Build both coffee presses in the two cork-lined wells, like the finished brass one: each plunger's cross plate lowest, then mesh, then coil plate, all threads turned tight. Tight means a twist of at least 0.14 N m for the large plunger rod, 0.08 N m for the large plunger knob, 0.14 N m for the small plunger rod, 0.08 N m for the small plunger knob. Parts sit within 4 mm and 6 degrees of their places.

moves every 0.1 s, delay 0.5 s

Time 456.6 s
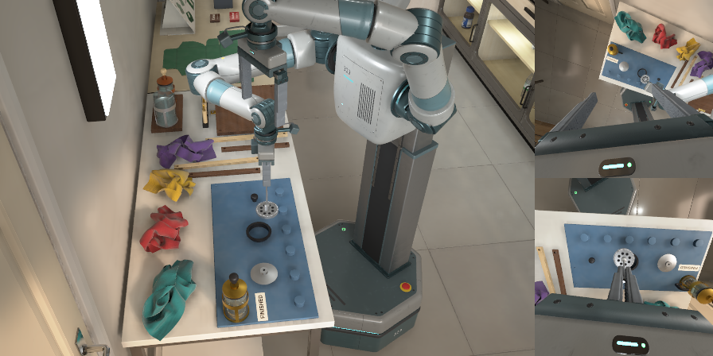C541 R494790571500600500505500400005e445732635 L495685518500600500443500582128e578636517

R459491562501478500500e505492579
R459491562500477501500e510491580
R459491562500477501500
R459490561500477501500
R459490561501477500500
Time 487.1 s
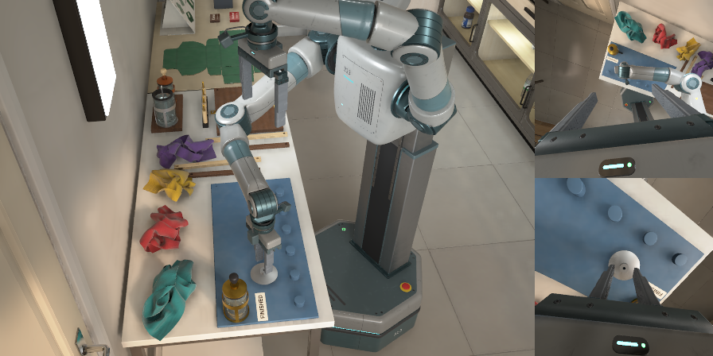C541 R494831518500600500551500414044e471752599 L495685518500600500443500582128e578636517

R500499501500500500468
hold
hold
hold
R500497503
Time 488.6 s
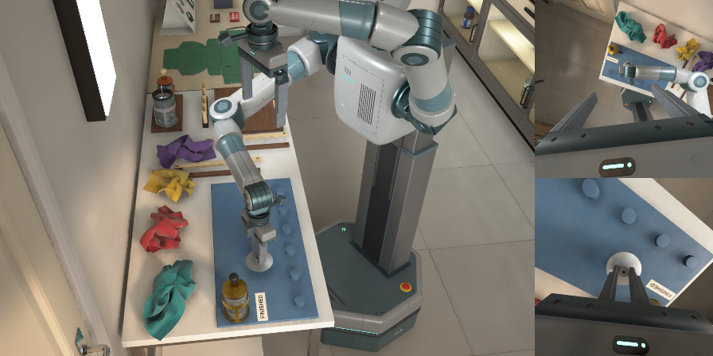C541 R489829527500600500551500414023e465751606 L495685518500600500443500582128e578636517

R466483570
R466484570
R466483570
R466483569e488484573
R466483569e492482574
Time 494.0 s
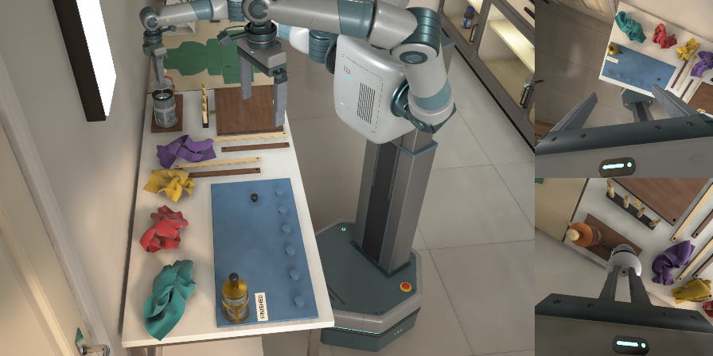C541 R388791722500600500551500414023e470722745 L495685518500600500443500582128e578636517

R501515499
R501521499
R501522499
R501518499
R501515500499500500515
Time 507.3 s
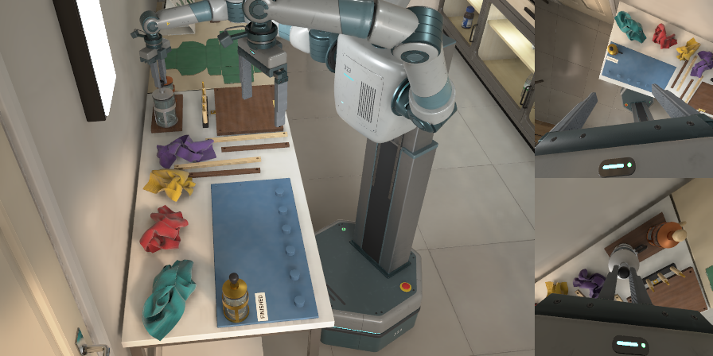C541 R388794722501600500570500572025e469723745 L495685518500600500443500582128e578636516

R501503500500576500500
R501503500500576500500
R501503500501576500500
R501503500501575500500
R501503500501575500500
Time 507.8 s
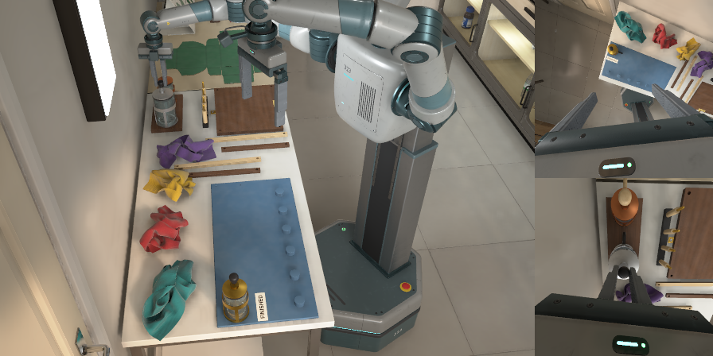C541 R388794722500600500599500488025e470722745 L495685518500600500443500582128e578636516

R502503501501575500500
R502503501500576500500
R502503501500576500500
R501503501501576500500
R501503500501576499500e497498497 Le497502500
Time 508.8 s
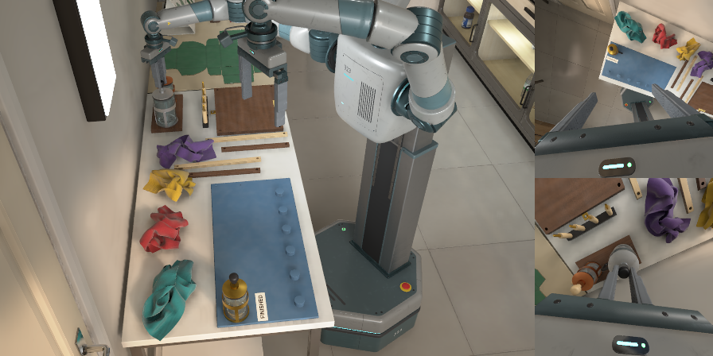C541 R388795722500600500444499417025e470723745 L495685518500600500443500582128e578636516

R502503500500572499500
R502503500500553499500
R502503500500531499500
hold
hold
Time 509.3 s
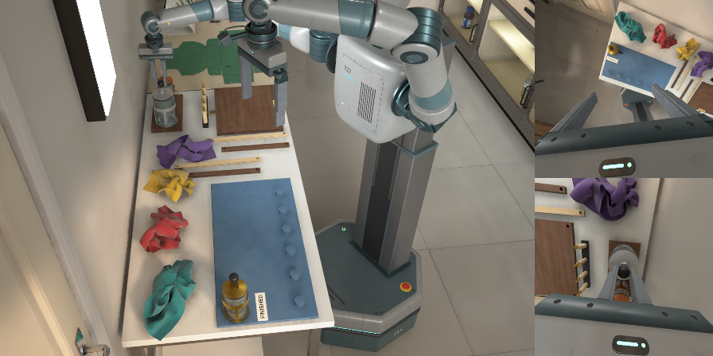C541 R388795722499600500400499504025e470722745 L495685518500600500443500582128e578636516

hold
hold
R502501500500500500512
R502499500500496500500
R502499500500477499500
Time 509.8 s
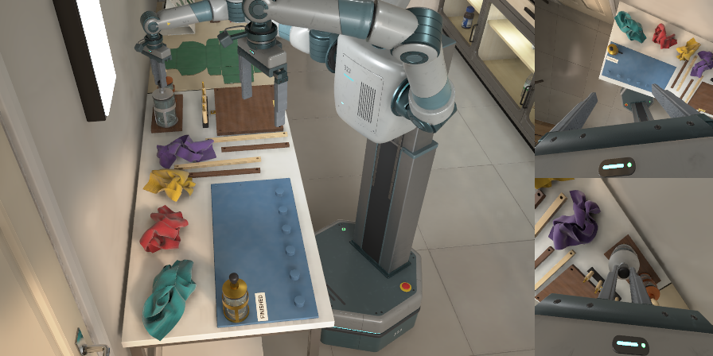C541 R388795722500600500424500565025e470723745 L495685518500600500443500582128e578636516

R502499500500455499500
R502499500500438499500
R502499500500429500500
R501498500500426500500
R501498500500425500500e498497498 Le496502500
R501498500500425500500
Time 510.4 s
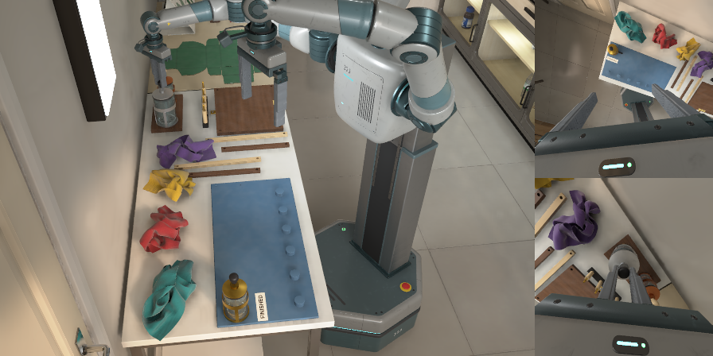C541 R388795722500600500418500557025e470723745 L495685518500600500443500582128e578636516

R501498499500425500500
R501498499500425500500
R502498500500425500500
R502498500500425500500
R502499500499425500500
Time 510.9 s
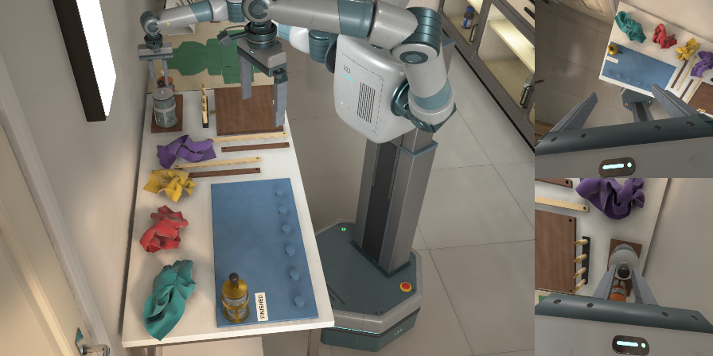C541 R388795722500600500403500475037e470723745 L495685518500600500443500582128e579636516

R502499500499425500500
R501499500500425500500
R501498500500425500500
R501498499500425500500
R502498499500425500500
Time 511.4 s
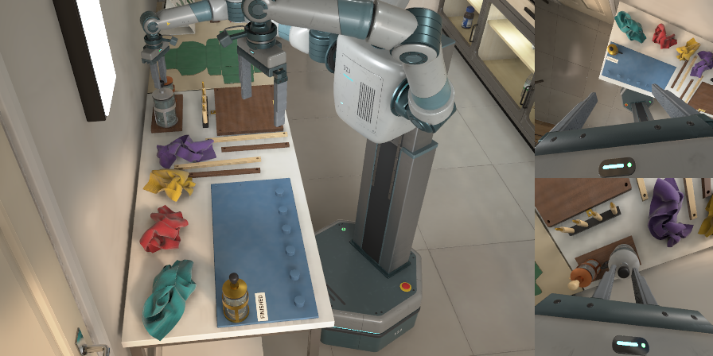C541 R388795722500600501471501404037e470722745 L495685518500600500443500582128e578636516

R502499499500425500500
R502499500500424500500e498497498 Le496502501
R502499500500425500500
R501498500500425500500
R501498500500425500500
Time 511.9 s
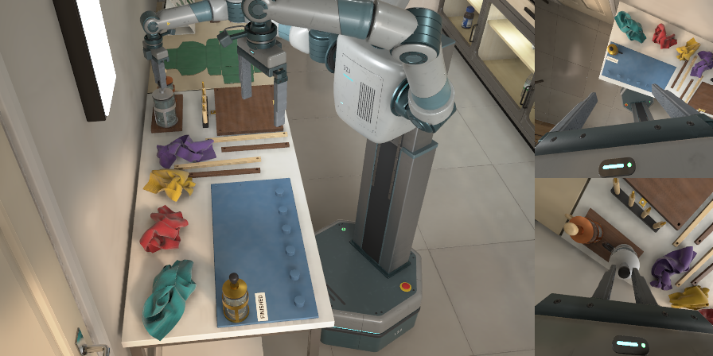C541 R388795722500600500574500432037e470723745 L495685518500600500443500582128e578636516

R501498500500425500500
R502499500500425500500
R502499500500425500500
R502499500500428500500
R501498500500447500500
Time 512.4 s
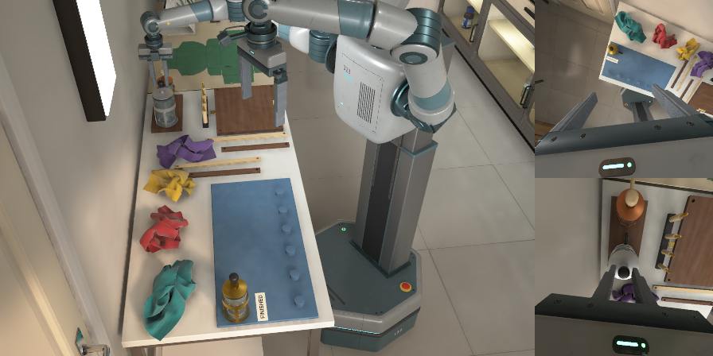C541 R388795722500600500596500528037e470722745 L495685518500600500443500582128e578636516

hold
R501498499500488500500
R502499499500496500463
R502499499500499500500
hold
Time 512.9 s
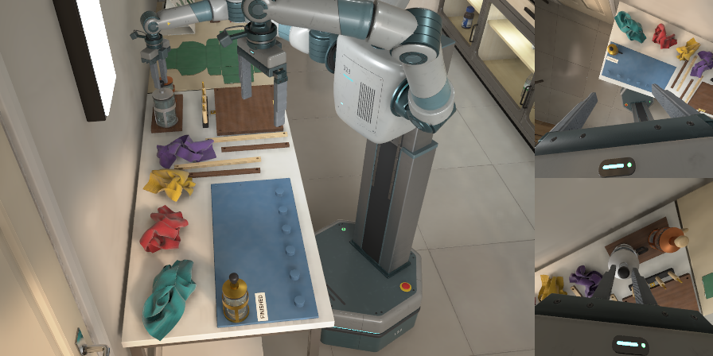C541 R388795722500600500528500596037e470723745 L495685518500600500443500582128e578636516

hold
hold
R502501500
R502502500500504500500
R502503500500523500500
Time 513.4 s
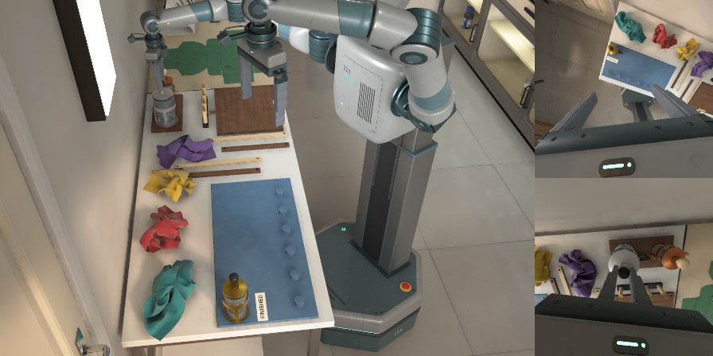C541 R388795722500600500510500599025e470723745 L495685518500600500443500582128e578636516

R501503500500545500500
R501503500500563500500
R501503500500571500500
R502503500500575500500e498498498 Le497502501
R502503500500576500500
R502503500500576500500
R501503500500576500500
R501503500500576500500
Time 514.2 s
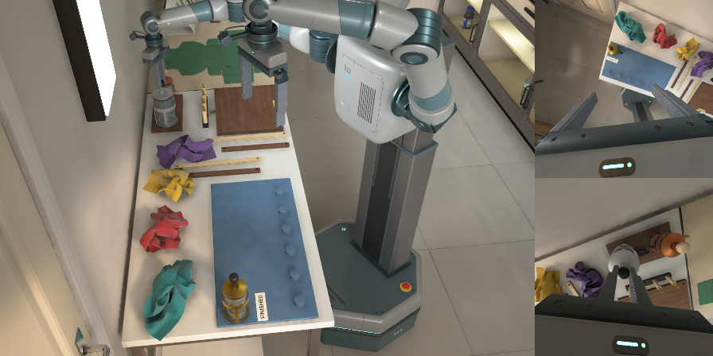C541 R388795722500600500553500585025e470723745 L495685518500600500443500582128e578636516

R501503500500576500500
R501503500500576500500
R501503500500576500500
R501503500500576500500
R501503500500576500500
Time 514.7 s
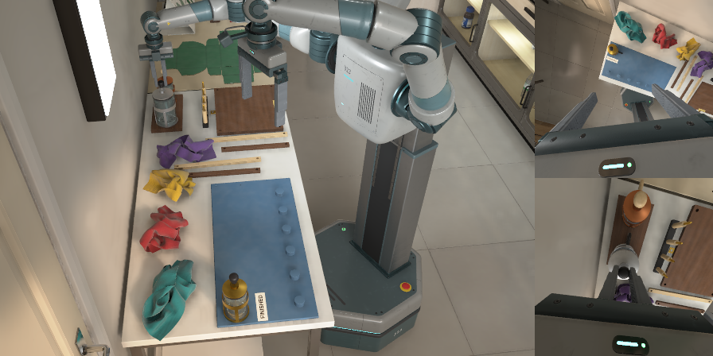C541 R388795722500600500600500509025e470722745 L495685518500600500443500582128e578637516

R501503500500576500500
R501503500500576500500
R501503500500575500500e498498498 Le496501500
R501503500500575500500
R501503500500576500500
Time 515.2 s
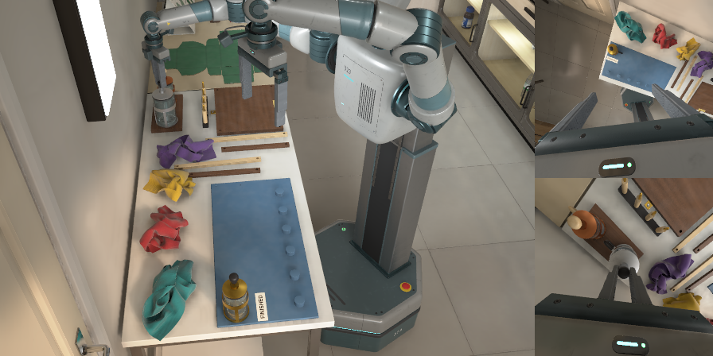C541 R388795722500600500551500414025e470723745 L495685518500600500443500582128e578637516

R501503500500576500500
R501503500500576500500
R501503500500576500500
R501503500500576500500
R501503500500576500500
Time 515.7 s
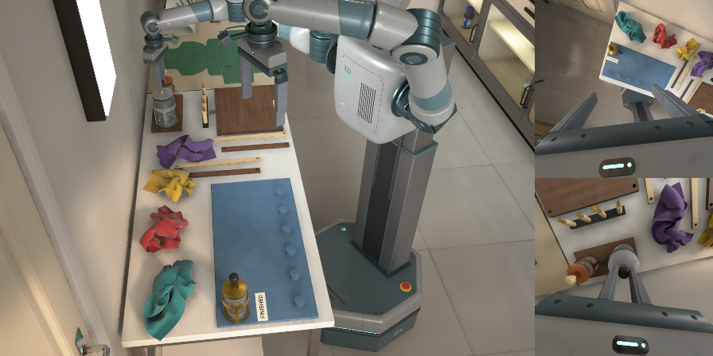C541 R388795722500600500454500411025e470722745 L495685518500600500443500582128e578637516

R501503500500576500500
R502503500500572500500
R502503501500553500500
R502503501500531500500
hold
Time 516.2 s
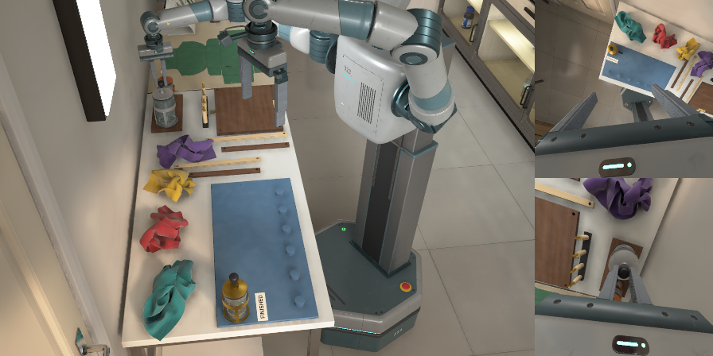C541 R388795722500600500400500494025e470723745 L495685518500600500443500582128e578637516

hold
hold
hold
R501501500500501500513
R501499500500497500500
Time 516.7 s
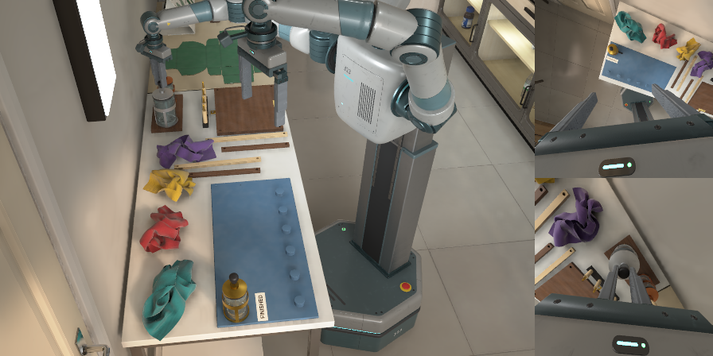C541 R388795722500600500422500562025e470723745 L495685518500600500443500582128e578637516

R501499500500478500500
R502496500500455500500e498496498 Le496501500
R502496500500437500500
R502497499500429500500
R502498500500426500500
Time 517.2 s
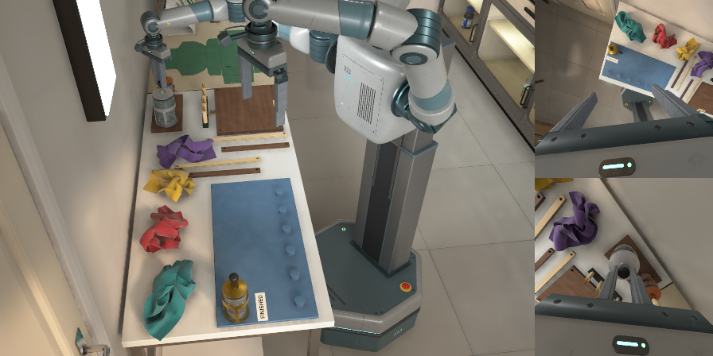C541 R388795722500600500424500565038e470723745 L495685518500600500443500582128e578637516

R501499500500425500500
R501499500500425501500
R501499500500425501500
R502498500500425501500
R502498500500425500500
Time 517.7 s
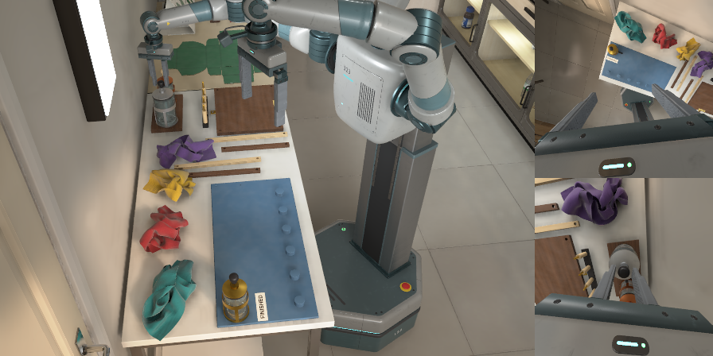C541 R388795722501600500400501495038e470722745 L495685518500600500443500582128e578637516

R502498499500425500500
R501499499500425500500
R501499499500425500500
R501499500500425500500e498498498
R502498500500425500500
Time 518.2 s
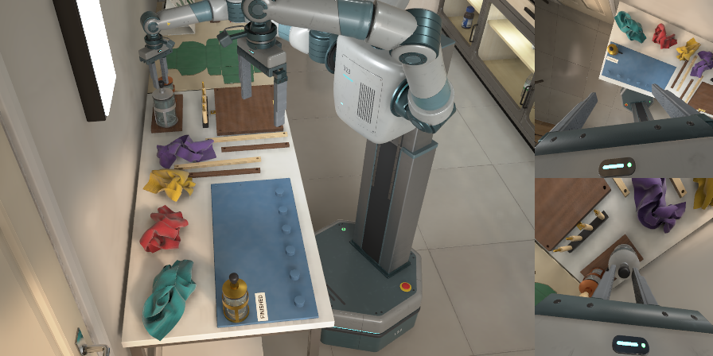C541 R388795722500600500443500418038e470723745 L495685518500600500443500582128e578637516

R502498500500425500500
R502499500500425500500
R501499500500425500500
R501499499500425500500
R501498499500425500500
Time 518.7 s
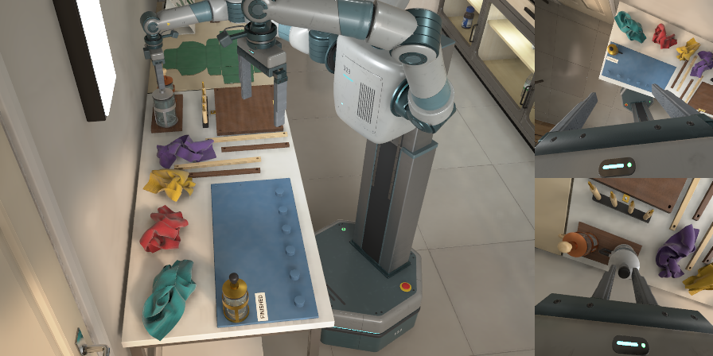C541 R388795722500600500541500409038e470723745 L495685518500600500443500582128e578637516

R502498499500425500500
R502498500500425500500
R502498500500425500500
R502499500500425500500
R501499500500425500500e497498497 Le496502501
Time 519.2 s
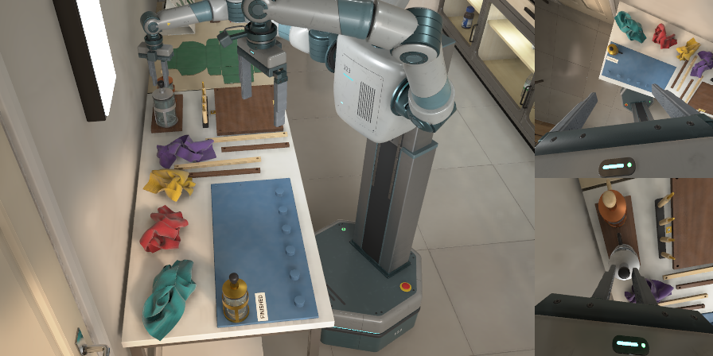C541 R388795722500600500599500487038e470722745 L495685518500600500443500582128e578636516

R501499500500429500500
R501498500500447500500
hold
hold
R502498500500496500462
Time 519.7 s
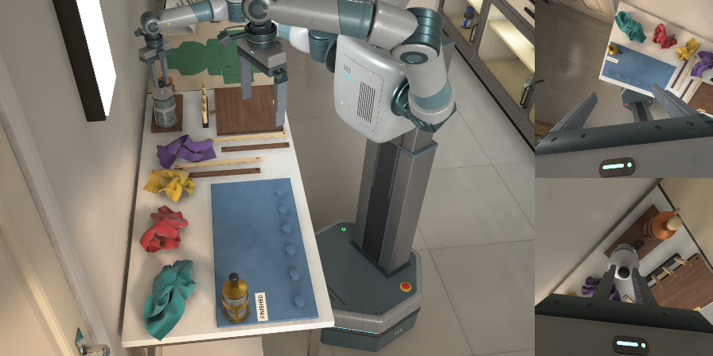C541 R388795722500600500563500578038e470723745 L495685518500600500443500582128e578636516

hold
R501498499500500500500
hold
R501499499
R502501500
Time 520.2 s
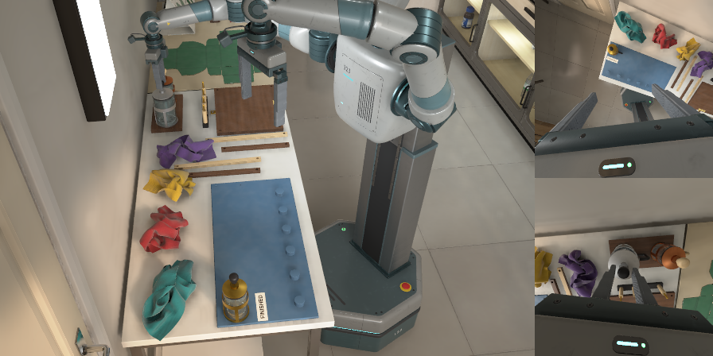C541 R388795722500600500511500599038e470722745 L495685518500600500443500582128e578636516

R502502500500504500500
R502503500500523500500
R501503500500545500500
R501503500500563500500
R501503500500571500500
R502503500500574500500
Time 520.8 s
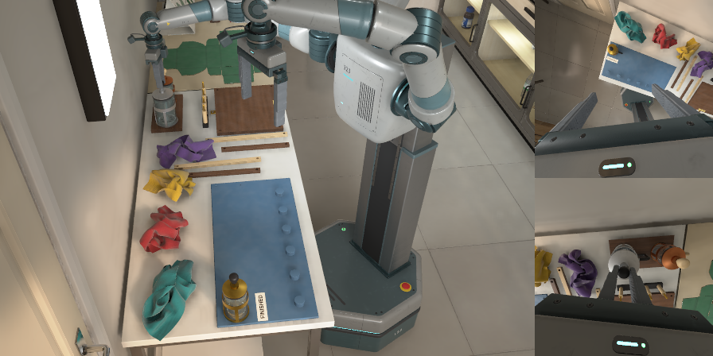C541 R388795722500600500511500599025e470722745 L495685518500600500443500582128e578636516

R502503500500575500500
R502503500500576500500
R502503500500576500500
R502503500500576500500
R502503500500576500500e499498499 Le497502500
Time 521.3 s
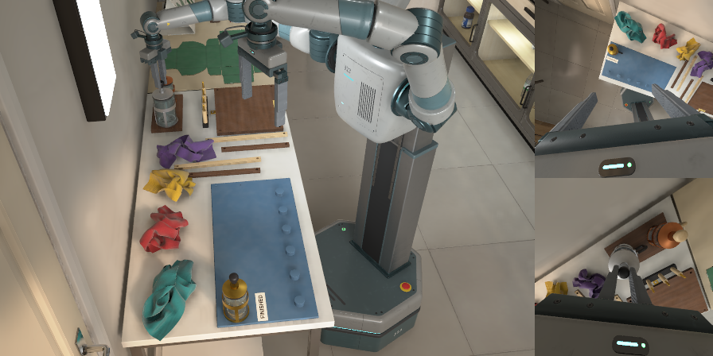C541 R388795722500600500562500579025e470723745 L495685518500600500443500582128e578636516

R501503500500576500500
R501503500500576500500
R501503500500576500500
R502503500500576500500
R502503501500576500500
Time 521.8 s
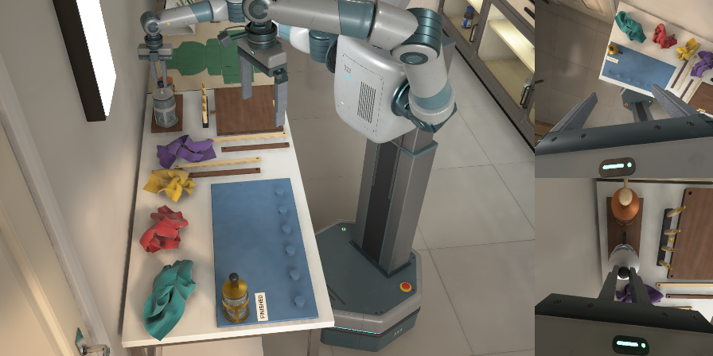C541 R388795722500600500599500489025e470723745 L495685518500600500443500582128e578636516

R502503501500576500500
R502503500500576500500
R502503500500576500500
R502503500500576500500
R502503500500576500500
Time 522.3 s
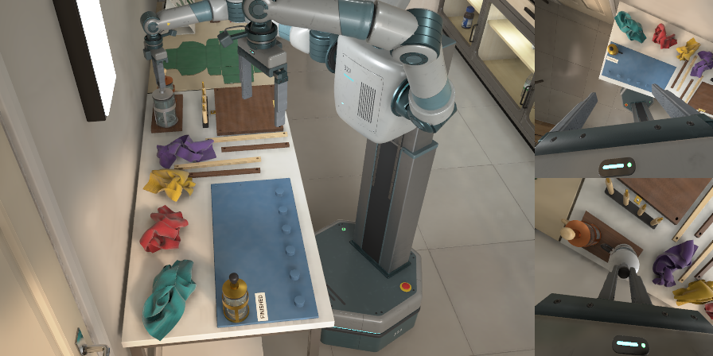C541 R388795722500600500533500405025e470723745 L495685518500600500443500582128e578636516

R502503500500576499500e497498497 Le497502500
R502503500500576499500
R502503500500576499500
R502503500500576500500
R502503500500576500500
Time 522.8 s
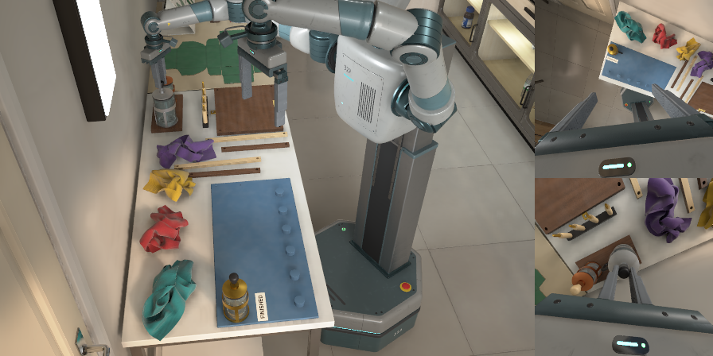C541 R388795722499600500436500423025e470723745 L495685518500600500443500582128e578636516

R502503500500572500500
R502503500500553499500
R502503500500531499500
hold
hold
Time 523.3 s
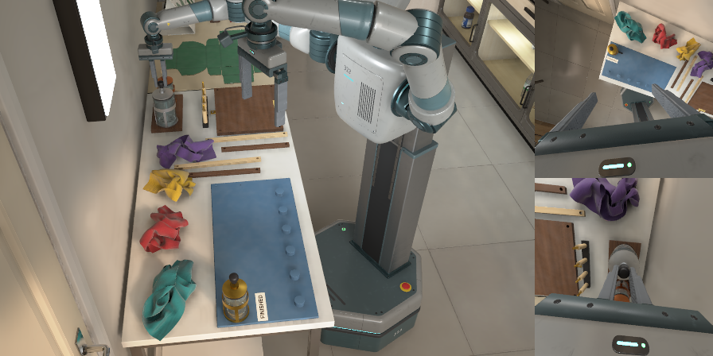C541 R388795722500600500401500515025e470722745 L495685518500600500443500582128e578637516

hold
hold
R502501500500500500513
R502499500500496500500
R501498500500478500500
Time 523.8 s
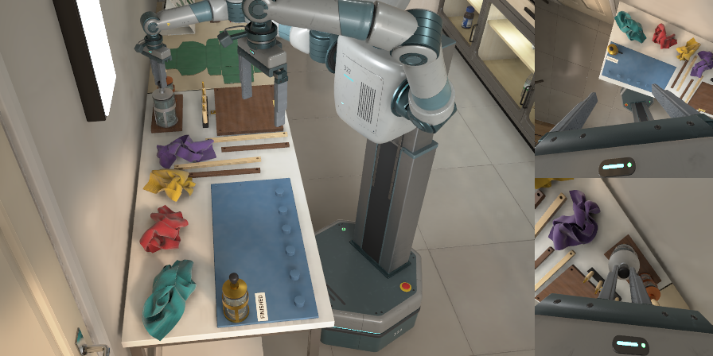C541 R388795722500600500424500565025e470723745 L495685518500600500443500582128e578637516

R502496500500456500500
R502496500500438500500
R502497500500429500500
R501498500500426500500
R501499500500425500500
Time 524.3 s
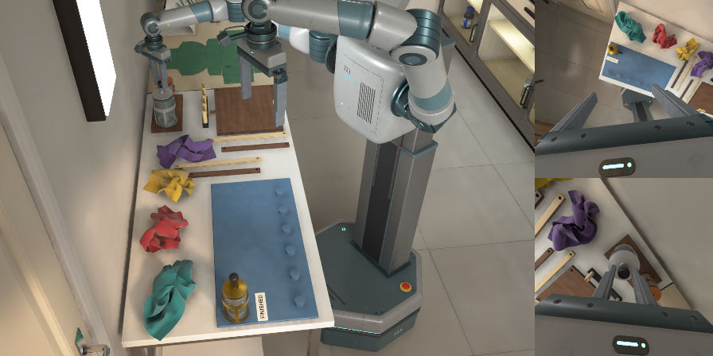C541 R388796722500600500423500564038e470723745 L495685518500600500443500582128e578637516

R501499499500425500500e498497498 Le496502501
R502499499500425500500
R502498499500425500500
R502498500500424500500
R501498500500424500500
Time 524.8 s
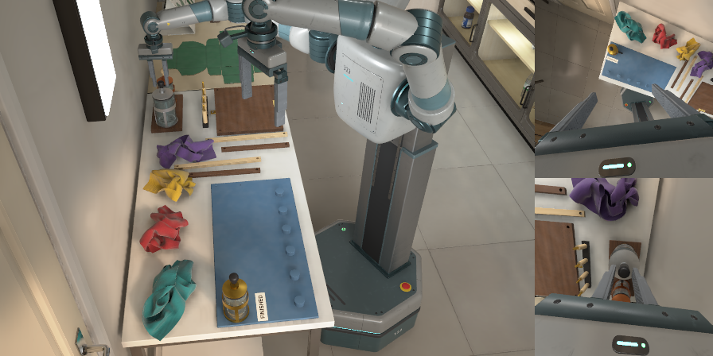C541 R388795722500600500403500475038e470723745 L495685518500600500443500582128e578637516

R501498500500425500500
R501499500500425500500
R502499500499425500500
R502499500499425500500
R502498500499425500500
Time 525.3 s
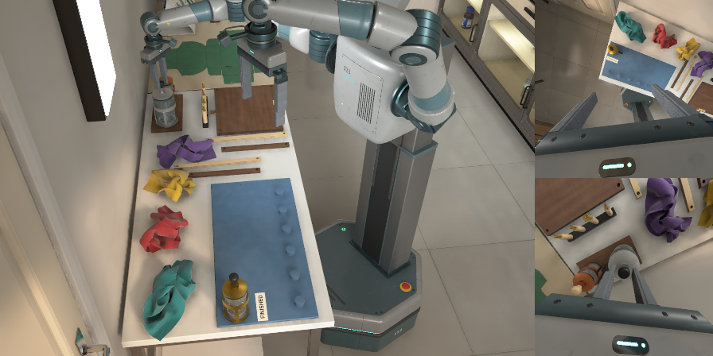C541 R388795722500600500471500404038e470722745 L495685518500600500443500582128e578637516

R501498500500425500500
R501498500500425500500
R501499499500425500500e497498498
R502499499500425500500 Le497499504
R502499499500425500500
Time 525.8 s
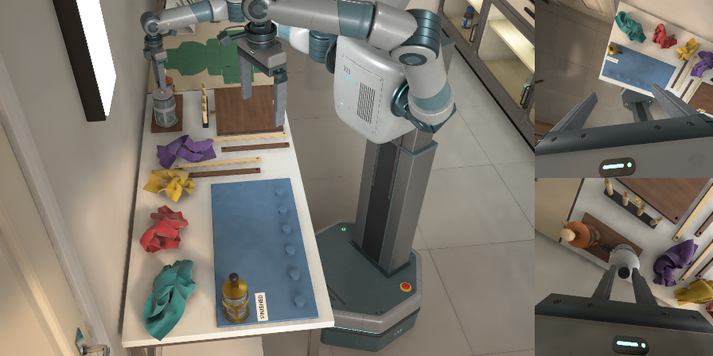C541 R388795722500600500558500419038e470723745 L495685518500600500443500582128e578637516

R502498500500425500500
R501498500500425500500
R501498500500425500500
R501499500500424500500e498497498 Le495501501
R502499500500428500500
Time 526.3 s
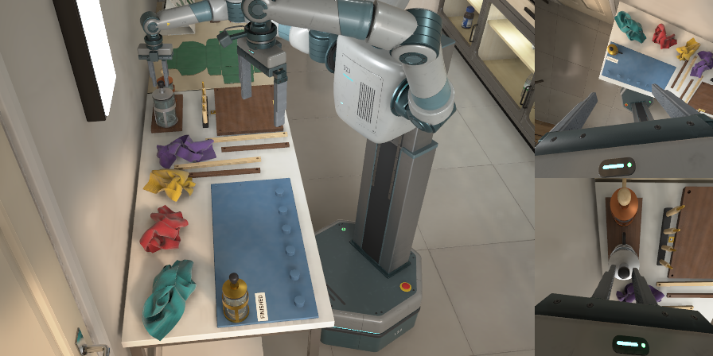C541 R388795722500600500600500508038e470722745 L495685518500600500443500582128e578636516

R502498500500447500500
R502498500500470500500
hold
R501498499500497500462
hold
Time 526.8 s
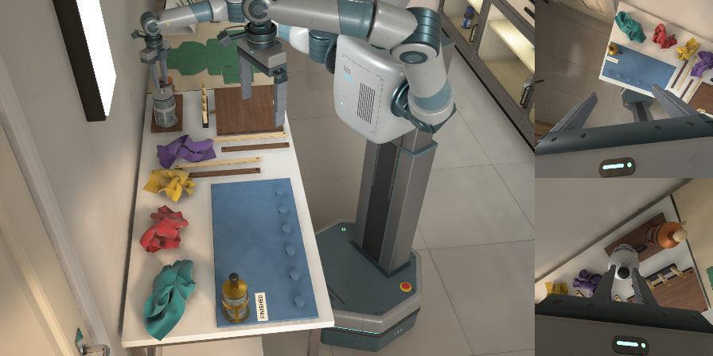C541 R388795722500600500545500589038e470723745 L495685518500600500443500582128e578636517

hold
hold
R502499500
R502501500
R502502500500503500500
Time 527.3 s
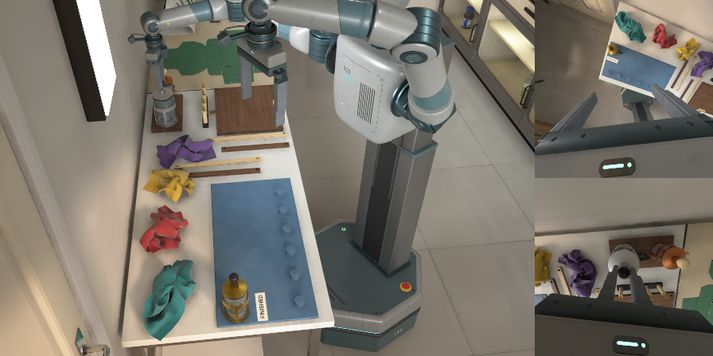C541 R388795722500600500511500599025e470722745 L495685518500600500443500582128e578636517

R502503500500522500500
R501503500500545500500
R501503500500563500500
R501503500500572500500
R501503501500574500500
R502503501500575501500
R502503501500576501500
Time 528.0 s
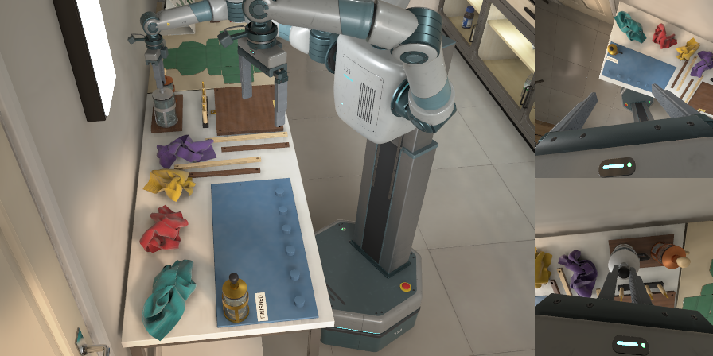C541 R388795722500600500516500599025e470722745 L495685518500600500443500582128e578636517

R502503501500576501500
R501503501500576500500
R501503501500576500500
R501503501500576500500e498499499
R502503501501576500500
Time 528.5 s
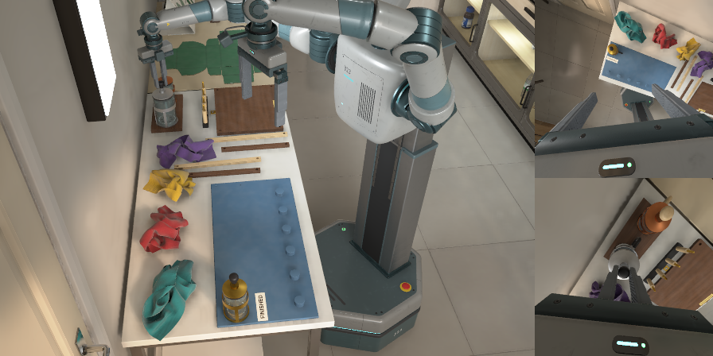C541 R388795722500600500588500548025e469723745 L495685518500600500443500582128e578636517

R502503501501576500500
R502503501501576500500
R502503501501576500500
R502503501501576500500
R502503501501576500500
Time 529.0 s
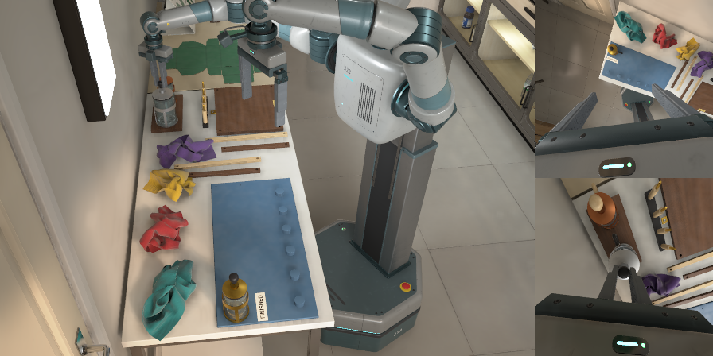C541 R387795722500600499587500450025e470723745 L495685518500600500443500582128e578636517

R502503501500576500500
R502503501500576500500
R502503501500576499500e497498497 Le497502500
R502503500500576499500
R502503500500576499500
